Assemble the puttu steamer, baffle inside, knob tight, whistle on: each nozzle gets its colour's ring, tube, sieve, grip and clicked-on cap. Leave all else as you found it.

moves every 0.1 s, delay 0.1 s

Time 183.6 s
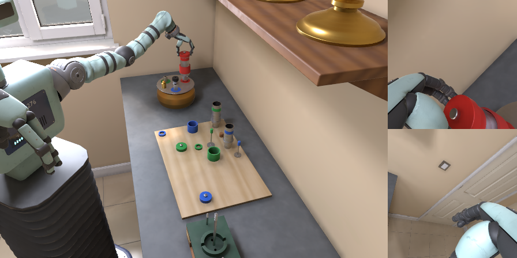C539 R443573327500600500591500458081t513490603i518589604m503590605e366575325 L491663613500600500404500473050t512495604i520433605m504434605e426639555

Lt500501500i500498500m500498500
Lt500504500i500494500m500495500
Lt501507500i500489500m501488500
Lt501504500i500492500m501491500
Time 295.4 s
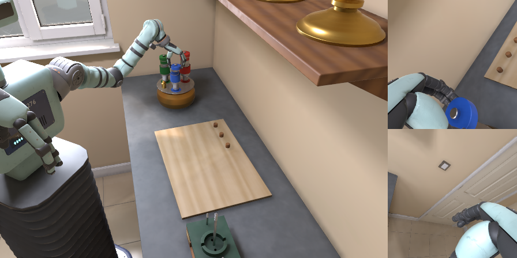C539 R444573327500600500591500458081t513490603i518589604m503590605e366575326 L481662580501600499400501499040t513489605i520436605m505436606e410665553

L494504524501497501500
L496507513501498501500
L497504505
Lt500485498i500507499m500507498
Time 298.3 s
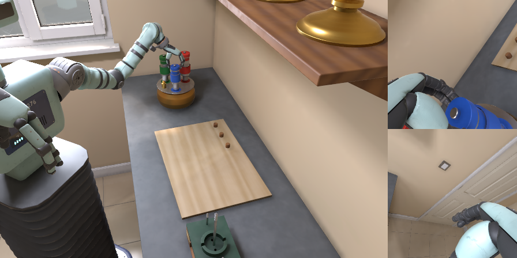C539 R444573327500600500591500458081t513490603i518589604m503590605e366575326 L480669589502600501400502495040t513489605i521436605m506436605e411666551

L498498499
L498499499499500500500t502481497i499509499m499509497
L499500499t503467491i498516496m499515494
L498500499499500501500t505457483i497522494m499521491
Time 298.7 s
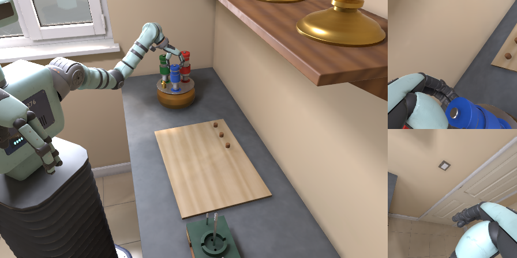C539 R444573327500600500591500458081t513490603i518589604m503590605e366575326 L480669589502600500400502495040t513489605i521436606m505437605e411666551

L498502499t505456482i497522493
L498503499t505456482i498524493m499521491
L498505499i498524493
L499509499
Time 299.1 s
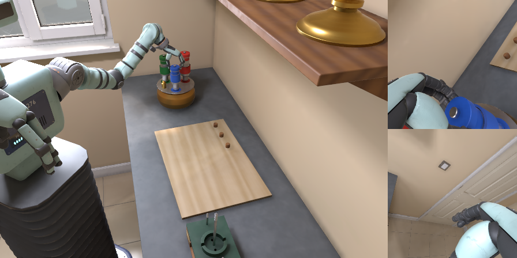C539 R443573327500600500591500458081t513490603i518589604m503590605e366575326 L479670589501600500400501495038t513487605i521436605m504437605e411666551

L499511500
L499513501
L500514502
hold
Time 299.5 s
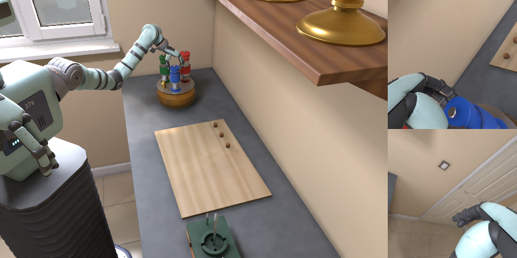C539 R443573326500600500591500458081t513490603i518589604m503590605e366575326 L479670588502600500400502495037t512487604i521436605m503437604e411667551

L500508502
L500503502
L500498502
L500494501
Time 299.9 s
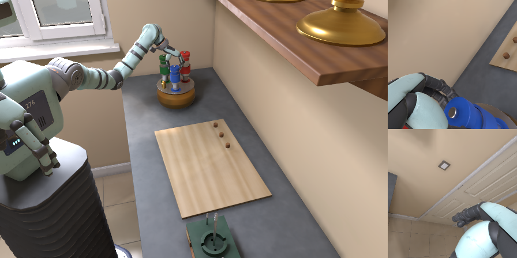C539 R443573326500600500591500458081t513490603i518589604m503590605e366575326 L479670589501600500400501495038t513487604i521437605m503437604e411667551

L499494500t504457482m502521493
hold
hold
hold
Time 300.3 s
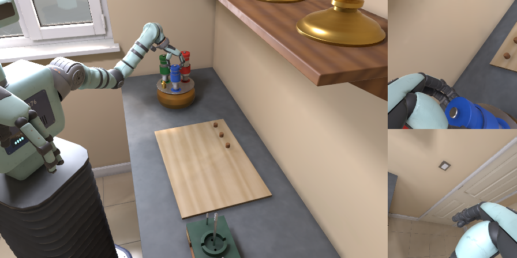C539 R444573327500600500591500458081t513490603i518589604m503590605e366575326 L480669589501600499400500495038t512487604i522436605m505437605e410666552

hold
hold
hold
hold
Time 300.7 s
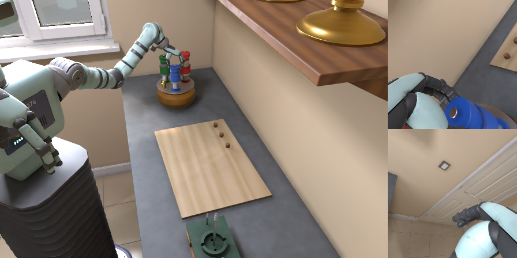C539 R444573327500600500591500458081t513490603i518589604m503590605e366575326 L480669589501600499400501495038t512487604i522437605m505437605e410666552

hold
Lt507457482m499523491
hold
hold
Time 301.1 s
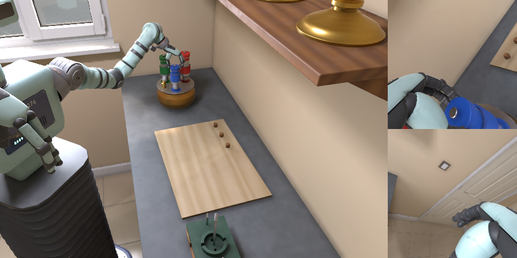C539 R444573327500600500591500458081t513490603i518589604m503590605e366575326 L479669589501600499400501495038t513487604i522437605m504437605e410666552

L499499499
L499500499t502467490i497517496m501515495
Lt500490499i499505499m501504499
L498498500t499500500i500499500m500499500
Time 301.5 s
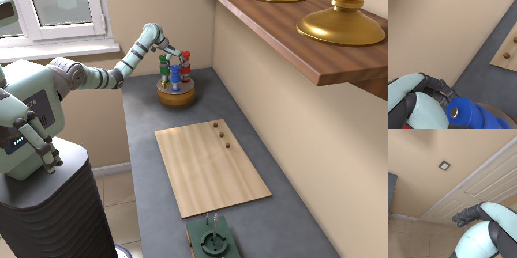C539 R444573327500600500591500458081t513490603i518589604m503590605e366575326 L480670589501600499400501495038t515488605i521436605m503438605e410666551

Lt499501500i501499500m500499500
Lt499501500i501498500m500498500
Lt500501500i500498500m500498500
Lt500505499i500494500m500494500
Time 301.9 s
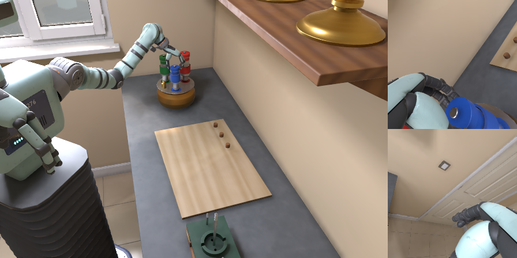C539 R444573327500600500591500458081t513490603i518589604m503590605e366575326 L479670589501600500400501495044t514491605i522434605m503435605e410666551

Lt499508499i499490500m501488500
Lt499506500i499493500m501491500
Lt499502500i499498500m501496500
L498496499m501501500
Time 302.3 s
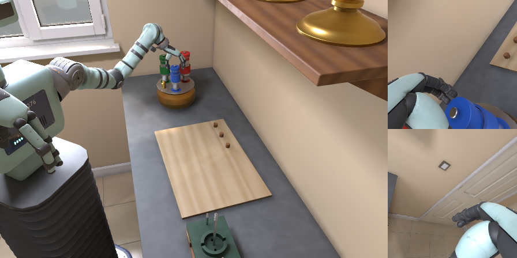C539 R444573327500600500591500458081t513490603i518589604m503590605e366575326 L480670589501600499400501495059t513497604i521425606m504425605e410666551

L498491499m501501500e503498500
L498484499t500499500
L499471499
L499461498
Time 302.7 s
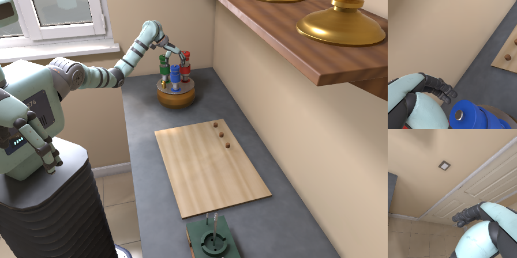C539 R444573327500600500591500458081t513490603i518589604m503590605e366575326 L479665589501600499400501495057t513496604i520426606m505426605e411665552

L500460492
L503466484
L508480470e503495501
L512492458e503506496
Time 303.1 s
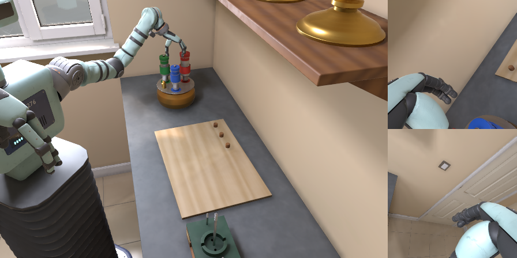C539 R443573327500600500591500458081t513490603i518589604m503590605e366575326 L481650584501600500400501495057t513496604i520426606m505426605e412655557

L514498453
L515500452
L514500451
L513499451499500499500e508501496
